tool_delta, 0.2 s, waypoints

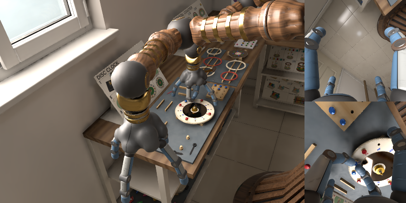R 122 818 1109, 0 100 0, -48 0 -88, 7, tips 0 -13 163, 115 0 177, 0 13 164, -115 0 177. L -80 577 488, 0 100 0, 48 0 88, 195, tips 0 110 179, 110 0 179, 0 -110 179, -110 0 179. Camera 867, -7 59 80, 99 11 0

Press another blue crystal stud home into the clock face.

R500500504500500500493t500505496i500500500m499491494r499500500 L500500500500500500500
